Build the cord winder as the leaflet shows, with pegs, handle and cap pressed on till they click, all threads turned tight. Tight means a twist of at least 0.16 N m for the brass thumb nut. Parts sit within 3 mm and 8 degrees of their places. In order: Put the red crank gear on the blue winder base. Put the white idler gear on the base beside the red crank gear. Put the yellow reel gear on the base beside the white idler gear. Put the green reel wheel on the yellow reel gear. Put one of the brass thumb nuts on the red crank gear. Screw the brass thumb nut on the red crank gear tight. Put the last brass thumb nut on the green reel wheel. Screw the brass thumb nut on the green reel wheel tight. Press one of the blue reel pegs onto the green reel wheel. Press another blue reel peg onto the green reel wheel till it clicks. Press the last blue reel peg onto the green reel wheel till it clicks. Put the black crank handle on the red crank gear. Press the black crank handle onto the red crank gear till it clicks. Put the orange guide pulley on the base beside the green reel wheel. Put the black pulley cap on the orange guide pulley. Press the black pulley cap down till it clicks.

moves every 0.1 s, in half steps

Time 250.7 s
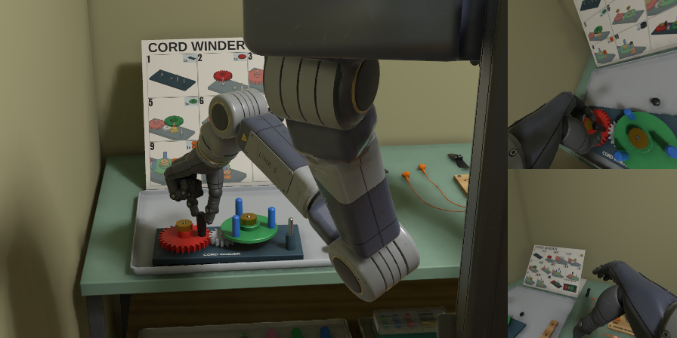C524 R590606578435572526499465594096t515488623i521606624m504606625r487607622l472604602e624635487 L476659566500600500569500427011t515472624i516436626m507455563r491458556l478458551e537638490

Ll501503504
Lt500501500i499499499r500501507l501501505
Lm500502504r500501505
Li499499500m500501504r500501504l500500503
Lr500500502
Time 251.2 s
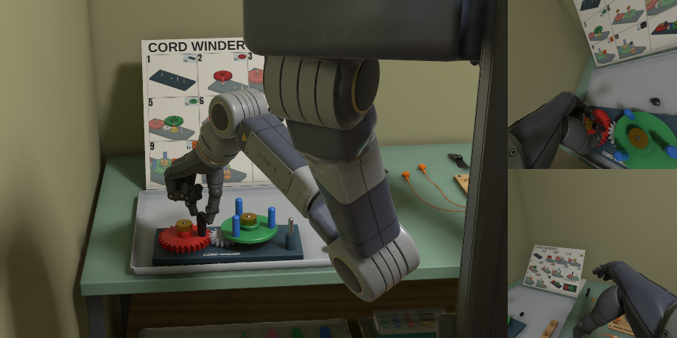C524 R590606578435572526499465594096t515488623i521606624m504606625r487607622l472604602e624635487 L476659566500600500569500427012t515473624i515434625m507458571r490460564l479460557e537638490

Lm499500502r500500502l500500502
Lm499499502
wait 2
L501486498m500499501
L505472498t500505500i500496500
L528464496t500507500i500494500
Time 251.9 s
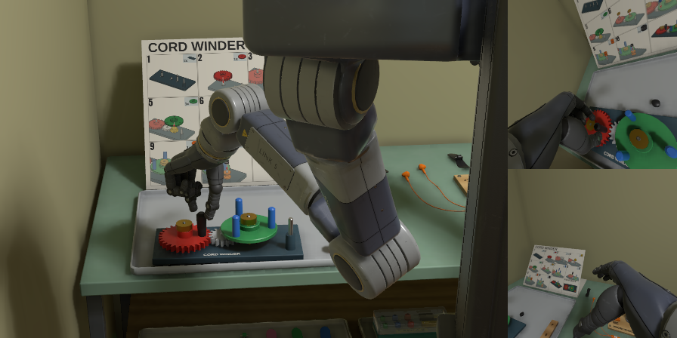C524 R590606578435572526499465594096t515488623i521606624m504606625r487607622l472604602e624635487 L476656566500600500569500427014t515474624i515432626m506457574r490460566l478460559e537637491

L550464495503498499500e522496494
L567472491509490495500e525500476
L574484488514480488500
L583494487516476487500
L592498488516476487500
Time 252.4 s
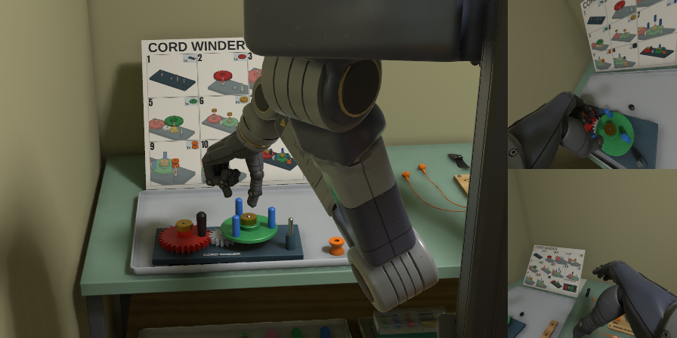C524 R590606578435572526499465594096t515488623i521606624m504606625r487607622l472604602e624635487 L495651565506599510577502436022t515479624i515427626m506456574r490460566l478460559e542639482

L596500488515476489500
L596504488517476490500
L593512489519476491500
L587518489519478491500
L573526491515482491500e487504469
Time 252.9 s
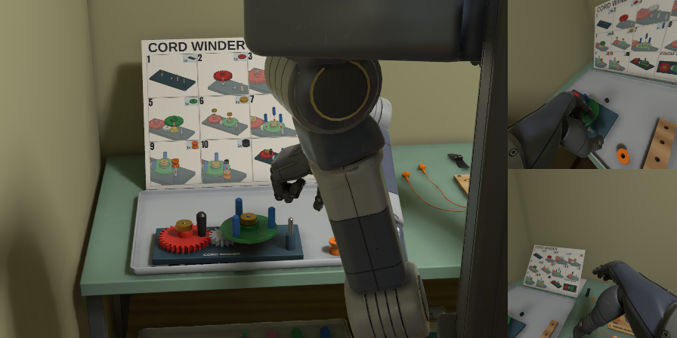C524 R590606578435572526499465594096t515488623i521606624m504606625r487607622l472604602e624635487 L520653563510595528589504455023t515479624i515427626m506456574r490460566l478460559e537642466

L558532491509488493500
L544542494
L532550496501498498500
L519544497
L508530497
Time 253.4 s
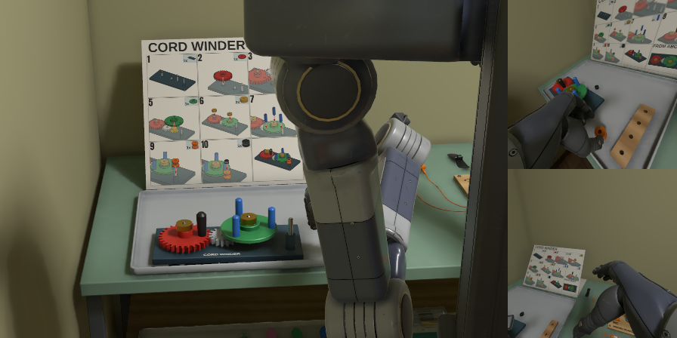C524 R590606578435572526499465594096t515488623i521606624m504606625r487607622l472604602e624635487 L532664562511594533592503461023t515479624i515427626m506456574r490460566l478460559e532643462

L501516498
L499506497
hold
hold
L501498498
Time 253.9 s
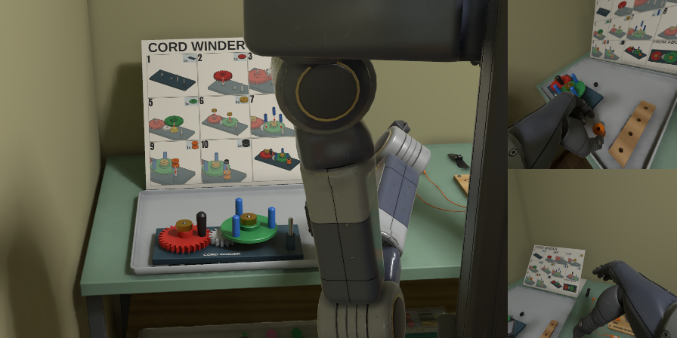C524 R590606578435572526499465594096t515488623i521606624m504606625r487607622l472604602e624635487 L532666562511594533592503461023t515479624i515427626m506456574r490460566l478460559e530644462

hold
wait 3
L501500498
L502500501498500499500
L504502502
L502506501
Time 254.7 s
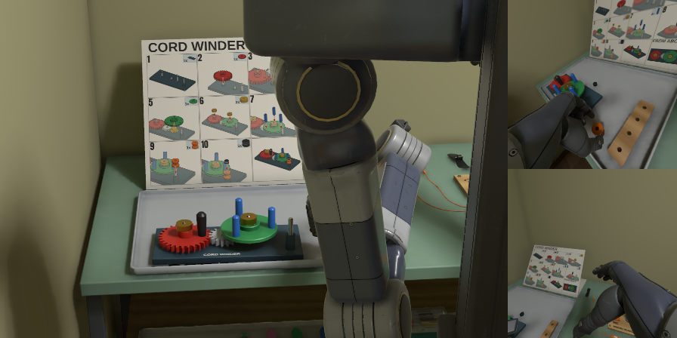C524 R590606578435572526499465594096t515488623i521606624m504606625r487607622l472604602e624635487 L532667562512594532592502460023t515479624i515427626m506456574r490460566l478460559e532643462

L499510497
L499510497
L499510497
L499510497
L499510497t500497500i500504499
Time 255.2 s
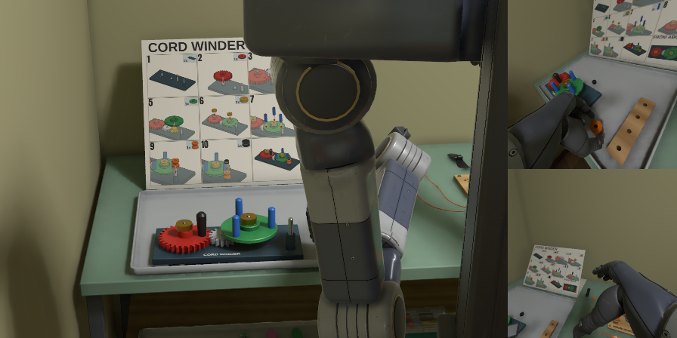C524 R590606578435572526499465594096t515488623i521606624m504606625r487607622l472604602e624635487 L532670562511594532592502461023t515479624i515427626m506456574r490460566l478460559e530644462

L501508498t501493499i501508498m500500498r500500498l500500499
L501508498t500495500i500505500m500501500r499500500l500501500
L499510497m500500501r500500501
L499508497t500498501i500502501r500500501
Lt500498500i500504500l501500500
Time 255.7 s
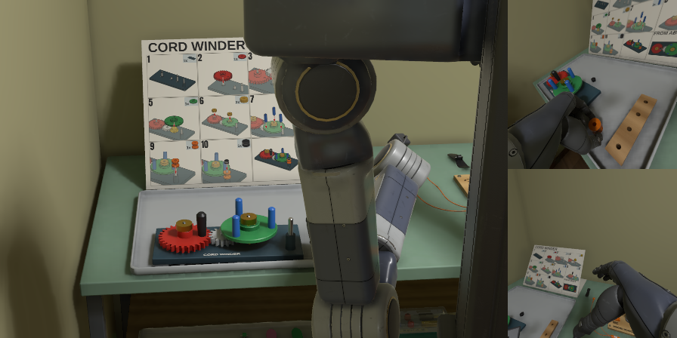C524 R590606578435572526499465594096t515488623i521606624m504606625r487607622l472604602e624635487 L532672562511594532592502461014t515474624i515433625m506457574r490460566l478461559e528644461

Lt500496500i500505500
Lt500496500i500505500
Lt500498499i500502499
Lt501494499i501506498m500500498r500500498l500500499
Lt501490497i501510496m500500497r500500497l500500497
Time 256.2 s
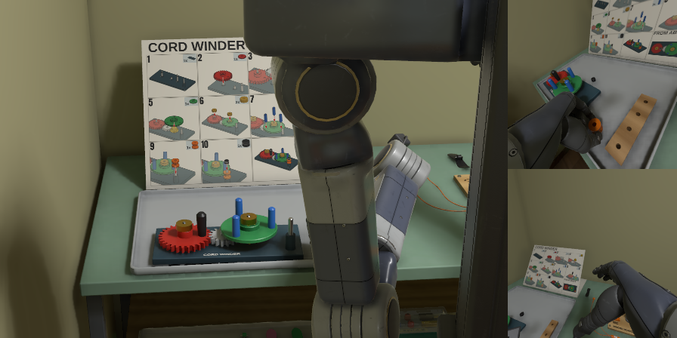C524 R590606578435572526499465594096t515488623i521606624m504606625r487607622l472604602e624635487 L532672562511594532592502461011t515472624i515436625m506456574r490460566l479461559e528644461

Lt501489497i501510497m500500497r500500497l501500497
Lt501489497i502510497m500500497r500500497
Lm500500497r500500497l501499497
Lm500500497r500500497
Li501510497m500500497r500500497l500500498
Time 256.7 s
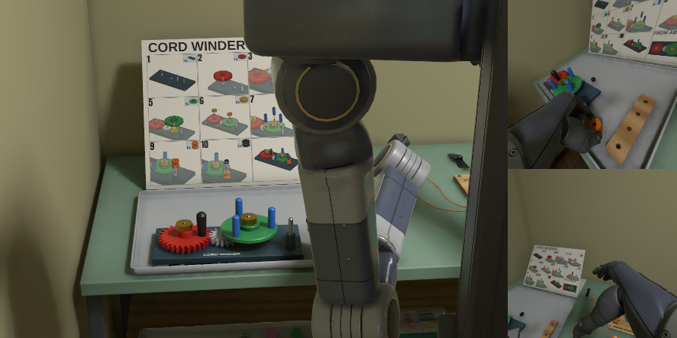C524 R590606578435572526499465594096t515488623i521606624m504606625r487607622l472604602e624635487 L532672562511594532592502461010t515471624i516437625m506456569r490460561l479460554e528644461

Lm500500497r500499497l500500498
L498492499
L498482499m500500497r500499498l500499498
L497462497
L493436497m500500497r500499498l500499499
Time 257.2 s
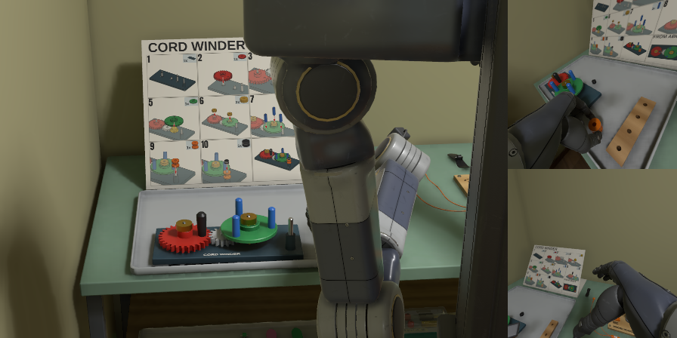C524 R590606578435572526499465594096t515488623i521606624m504606625r487607622l472604602e624635487 L532668562512594532592502460010t515471624i516437625m506456565r490459557l479460552e530644462

L486428496500494500500e554488511
L476436494500486500500e561484515
L469452491500478500500m500499499r499498499l500499500
L464468492500470500500
L462484493500468500500
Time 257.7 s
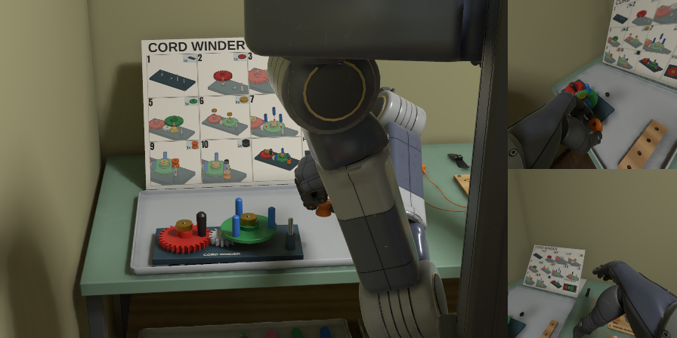C524 R590606578435572526499465594096t515488623i521606624m504606625r487607622l472604602e624635487 L525653561507594533597502475010t515471624i516437625m506455562r490457556l478458551e544640466

L459496494498468499500
L462500493501468498500
L468500493501470498500
L474502494500478500500
L478506495499488502500
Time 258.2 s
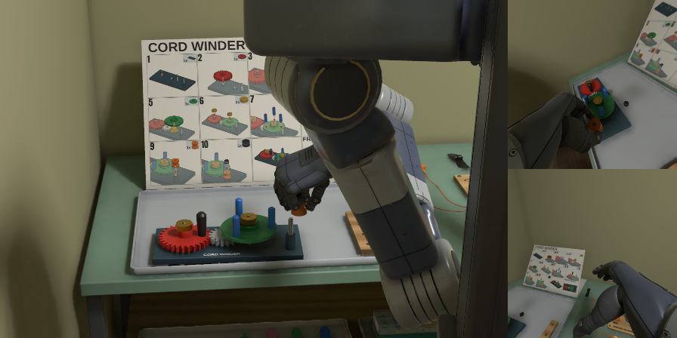C524 R590606578435572526499465594096t515488623i521606624m504606625r487607622l472604602e624635487 L516653560499594534600501502010t515471624i516437625m506455562r490457556l478458551e550637471

L483508495
L489504495500500500500
hold
hold
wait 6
L498500499
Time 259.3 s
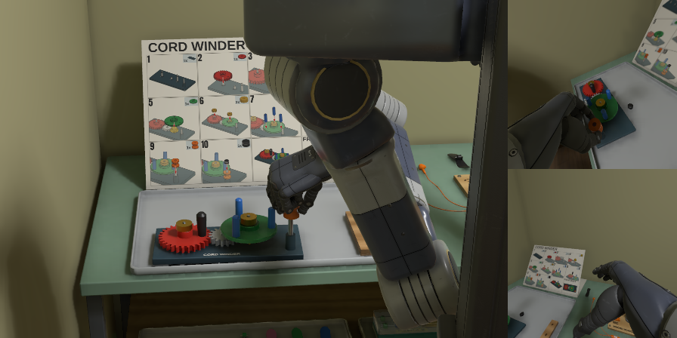C524 R590606578435572526499465594096t515488623i521606624m504606625r487607622l472604602e624635487 L513654560498594533600501504010t515471624i516437625m506455562r490457556l478458551e549638471

L498502499501500498500
L498504499
L498506499
L499508497
L499510497
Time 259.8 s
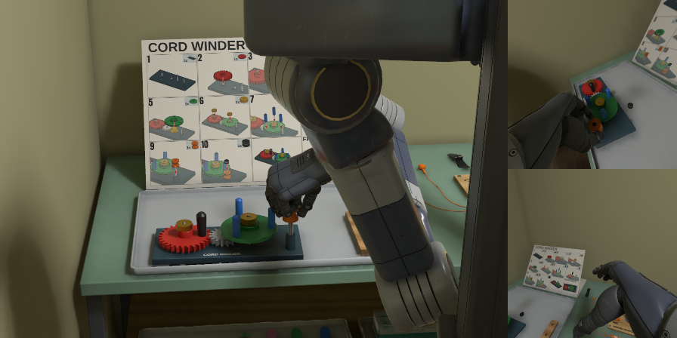C524 R590606578435572526499465594096t515488623i521606624m504606625r487607622l472604602e624635487 L513656560498594534600500504010t515471624i516437625m506455562r490457556l478458551e548638471

L501510498
L501508498
L499508497
L499510497
L499510497
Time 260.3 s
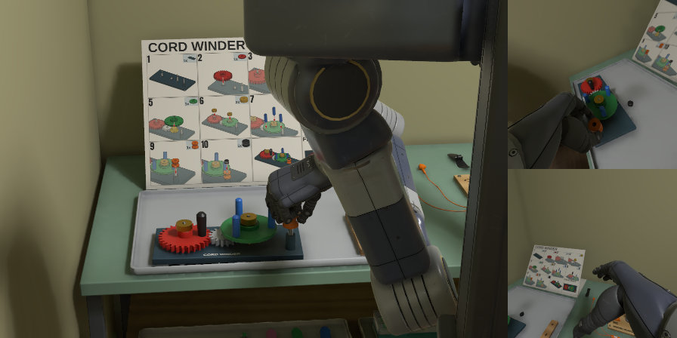C524 R590606578435572526499465594096t515488623i521606624m504606625r487607622l472604602e624635487 L513659560498594534600500504010t515471624i516437625m506455562r490457556l478458551e547639470

L501510498
L501510498
L499508497
L499508497
L501510498
